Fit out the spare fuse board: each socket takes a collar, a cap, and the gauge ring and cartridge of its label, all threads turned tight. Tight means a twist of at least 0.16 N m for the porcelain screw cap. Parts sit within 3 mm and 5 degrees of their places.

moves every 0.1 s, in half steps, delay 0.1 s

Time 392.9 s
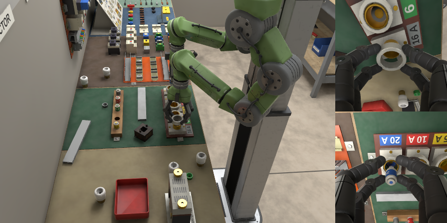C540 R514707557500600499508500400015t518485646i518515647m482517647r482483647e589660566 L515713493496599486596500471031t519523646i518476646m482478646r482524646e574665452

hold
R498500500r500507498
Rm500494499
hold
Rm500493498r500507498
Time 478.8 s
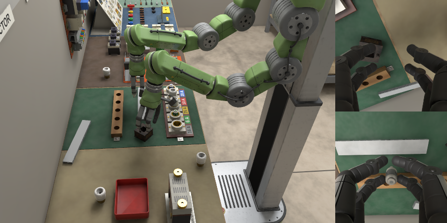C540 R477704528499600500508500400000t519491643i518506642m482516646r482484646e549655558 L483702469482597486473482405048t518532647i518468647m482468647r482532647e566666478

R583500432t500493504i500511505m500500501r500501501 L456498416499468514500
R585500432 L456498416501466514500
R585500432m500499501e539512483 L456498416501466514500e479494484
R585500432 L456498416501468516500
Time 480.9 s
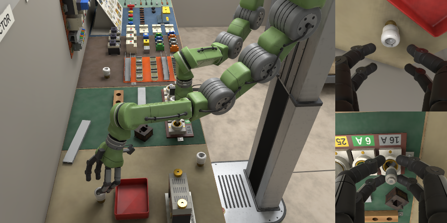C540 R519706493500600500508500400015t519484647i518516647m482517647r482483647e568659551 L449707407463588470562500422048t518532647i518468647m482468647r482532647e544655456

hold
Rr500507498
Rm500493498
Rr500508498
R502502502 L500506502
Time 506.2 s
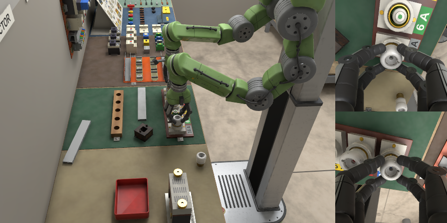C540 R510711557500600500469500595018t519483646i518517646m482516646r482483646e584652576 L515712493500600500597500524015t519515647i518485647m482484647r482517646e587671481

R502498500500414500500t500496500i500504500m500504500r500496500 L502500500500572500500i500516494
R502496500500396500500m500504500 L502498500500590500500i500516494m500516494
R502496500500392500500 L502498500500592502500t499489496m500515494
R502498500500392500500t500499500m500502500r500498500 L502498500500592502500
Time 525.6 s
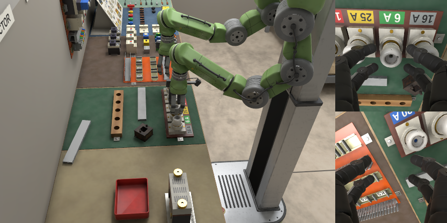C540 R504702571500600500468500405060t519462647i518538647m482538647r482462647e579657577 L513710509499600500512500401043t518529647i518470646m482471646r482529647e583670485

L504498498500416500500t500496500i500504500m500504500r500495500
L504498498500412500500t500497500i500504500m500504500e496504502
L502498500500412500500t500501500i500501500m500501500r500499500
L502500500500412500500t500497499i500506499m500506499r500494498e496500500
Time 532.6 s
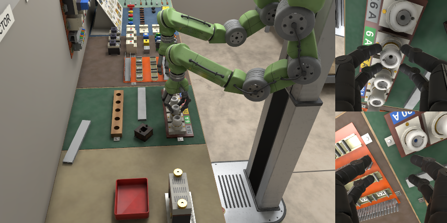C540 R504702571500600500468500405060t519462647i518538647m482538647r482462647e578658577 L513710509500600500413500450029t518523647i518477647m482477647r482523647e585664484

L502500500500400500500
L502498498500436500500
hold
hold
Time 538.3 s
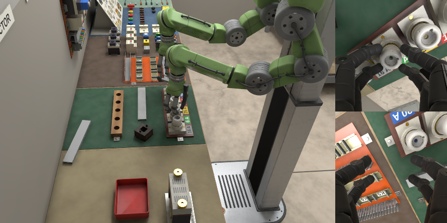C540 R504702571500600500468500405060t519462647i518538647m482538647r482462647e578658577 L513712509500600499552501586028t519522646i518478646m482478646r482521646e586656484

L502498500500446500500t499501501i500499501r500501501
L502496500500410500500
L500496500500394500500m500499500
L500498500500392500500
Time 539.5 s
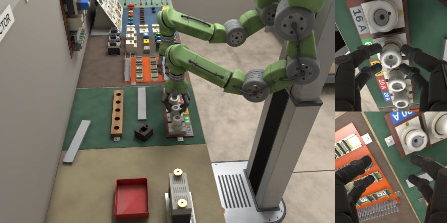C540 R504702571500600500468500405060t519462647i518538647m482538647r482462647e579658577 L513711509500600500400500494030t518523647i518477647m482477646r482523647e584665484

L502498500500392500500
L502498500500392500500
L502500500500392500500
L502500500500392500500
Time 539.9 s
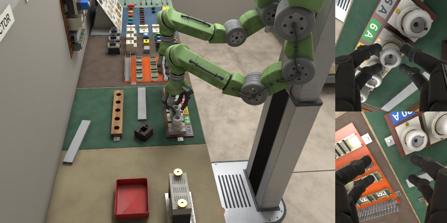C540 R504702571500600500468500405060t519462647i518538647m482538647r482462647e579658577 L513711509500600501435500424030t518523647i518477647m482477646r482523647e584668484

L502498500500392500500
L502500498500392500500
L502500498500392498500
L502500500500392498500
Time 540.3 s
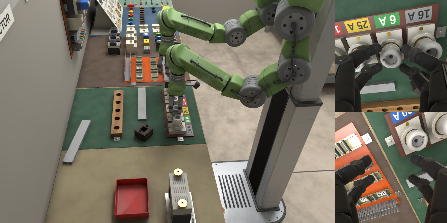C540 R504702571500600500468500405060t519462647i518538647m482538647r482462647e579658577 L513711509500600500510500400030t518523647i518477647m482477646r482523647e583671485

L502500500500392500500
L502500500500392502500
L502500500500392500500e498506500
L502500500500392500500t500495500i500505500m500503501r500495500
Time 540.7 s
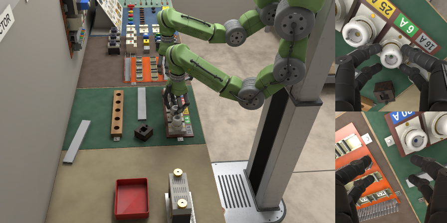C540 R504702571500600500468500405060t519462647i518538647m482538647r482462647e579658577 L513711509500600500579500438030t518523647i518477647m482477646r482523647e582673485

L502500498500392500500t500490500i500510500m500509501r500490500e498500500
L502502498500404500500t500489500i500511500m500511501r500489500
L502502498500446500500t500497498i500505498m500505498r500495498
R502500498 Lt500494496i500509495m500508495r500491495
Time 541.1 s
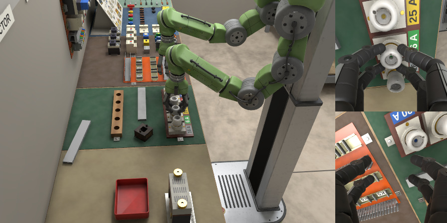C540 R504702571500600500468500405060t519462647i518538647m482538647r482462647e579658577 L513711509500600500600500497017t518517648i518484648m482483648r482516648e582674485

Lt500489494i500515492m500514492r500485492
L500500500500514500500t500490496i500514494m500513494r500487494
L502498500500550500500t500494498i500509497m500507498r500492497
L502498500500580502500t500493498i500510497m500507498r500490497
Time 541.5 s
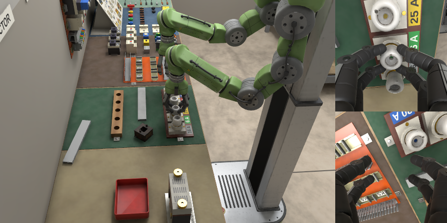C540 R504703571500600500468500405060t519462647i518538647m482538647r482462647e579658577 L513712509500600500598500482015t519516646i518485646m482484645r482515646e582674485

L502498500502594502500i500509497r500491497
L502498500500596500500t500492497i500511496m500509497r500489496
L502500500500596500500t500491497i500513495m500511496r500487495
L502500500500596500500t499491496i500515494m500512495r500486494
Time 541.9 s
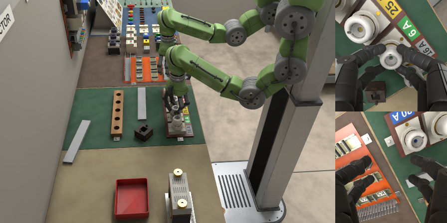C540 R504703571500600500468500405060t519462647i518538647m482538647r482462647e579658577 L513712509500600500563500423015t519515646i518484646m482484646r482515646e583672485

L502498500500594500500
L502500500500596500500r500487495
L502498500500596500500
L502498500500584500500
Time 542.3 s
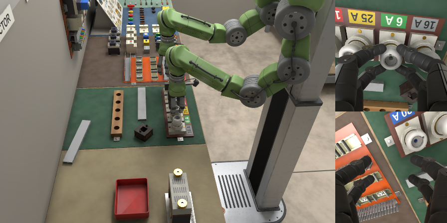C540 R504703571500600500468500405060t519462647i518538647m482538647r482462647e579658577 L513712509500600500498500400015t519515646i518485646m482484645r482515645e584670485

L502498500500548500500
Lt500493497i500511496m500508497r500491496
Lt500494498i500509497m500506498r500492497
L502498500500500502500
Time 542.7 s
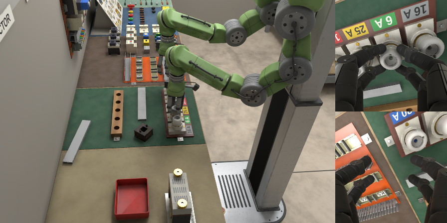C540 R504703571500600500468500405060t519462647i518538647m482538647r482462647e579658577 L513712509501600500477500403015t519515646i518485646m482484645r482515645e584669484

hold
hold
L502498500500514500500t499492497i501513495m501510496r501488496
L502498500500530500500t499484493i501523489m501520491r501478490
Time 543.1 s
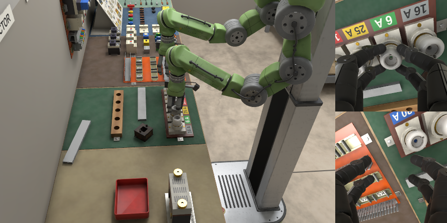C540 R504703571500600500468500405060t519462647i518538647m482538647r482462647e579658577 L513712509500600500473500404015t519515646i518484646m482484646r482515646e584669484

L502498500500538500500t499479490i501530484m501528486r501471485
L502498500500538500500t499479489i501530483r501471484
L502498500500538500500t500480490m500528485r500471484
L502498500500538500500
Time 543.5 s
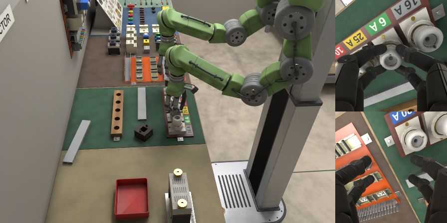C540 R504703571500600500468500405060t519462647i518538647m482538647r482462647e579658577 L513712509500600500447500415012t519514645i518486645m482486645r482513645e584668484

L502498500500538500500
L502498498500538500500
L502498498500538500500t499478489i500533481m500531482r500467481
L502498498500536500500t498476486i500537477m500535478r500464477
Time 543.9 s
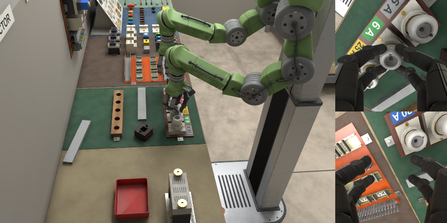C540 R504703571500600500468500405060t519462647i518538647m482538647r482462647e579658577 L513712509501600500426500433011t520513645i518486645m482486645r482513645e584667484

L502498498500536500500t498473484i500540473m500538475r500461473
L502498498500536500500
L502496498500528502500
L502496498500520502500r500461474
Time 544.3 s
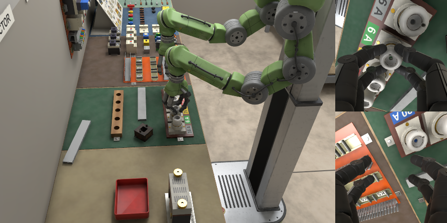C540 R504703571500600500468500405060t519462647i518538647m482538647r482462647e579658577 L513712509500600500412500453010t520512645i518486645m482487645r482513645e584666484

L502496498500516500500
L502496498500514500500
L502496498500514500500
L502498498500498500500
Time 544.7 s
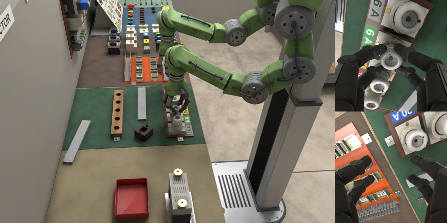C540 R504703571500600500468500405060t519462647i518538647m482538647r482462647e579658577 L513712509501600500408501461010t521511644i518485645m482488644r482513645e584666484

hold
L502498498
hold
hold
L502498498500506500500t498475485i500539474m500535476r500462475
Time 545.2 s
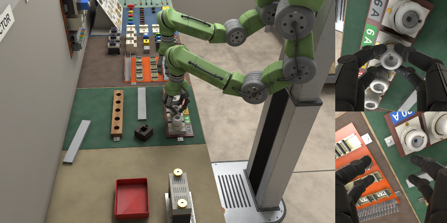C540 R504703571500600500468500405060t519462647i518538647m482538647r482462647e579658577 L513712509501600500409501458010t521511644i518486645m482488644r482513645e584666484

L502498498500512500500t498484491i500529484m500525486r500473485
L502498498500512500500t499501499i500507497m500504498r500495497
L502498498500508500500t498511502i500492501m500489502r500510502
Lt498513502i500490501m500487502r500511502
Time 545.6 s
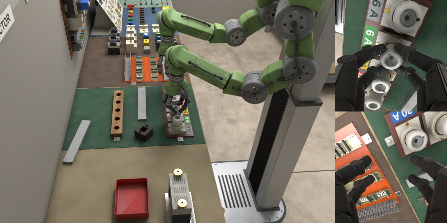C540 R504703571500600500468500405060t519462647i518538647m482538647r482462647e579658577 L513712509501600500407501464013t521513644i518484645m482487645r482515645e584666484

L500498498500496502500t498513502i500490501m500486502r500511502
L502498498500458502500t498506501i500494501m500492501r500506501
L502494500500422500500t499500500i500499500m500498500r500501500
L502482500500440500500i500501500m500501500
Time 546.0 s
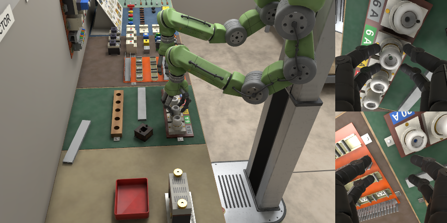C540 R504703571500600500468500405060t519462647i518538647m482538647r482462647e579658577 L513712508500600500416500446036t519526647i518475647m482474647r482525647e584667484

L502466500500476500500t500503500i500497500m500497500r500503500
L502442500500488500500t500509500i500491500m500491500r500509500
L500422496500486500500t500513500i500487500m500487500r500513500
L493408489500484500500m500490500
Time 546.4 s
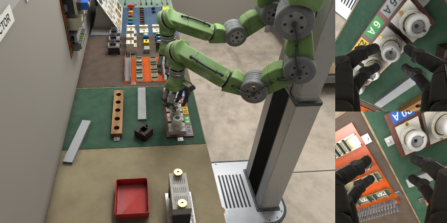C540 R504703571500600500468500405060t519462647i518538647m482538647r482462647e579658577 L513703509500600500431500428045t518531647i518470647m482470647r482530647e583662485

L484408479500482500500
L469434454500482500500
L462468425500482500500
L471492406500482500500
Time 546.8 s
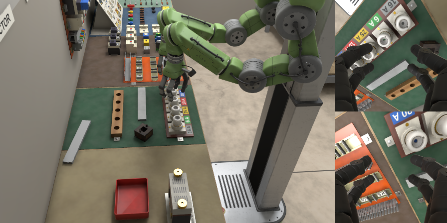C540 R504703571500600500468500405060t519462647i518538647m482538647r482462647e579658577 L508687501500600500441500419060t518538646i518463646m482462647r482538647e577652484

L488498397498482500500
L514502399498482500500
L531508408498482500500
Re498502500 L535540435498482500500e543500487
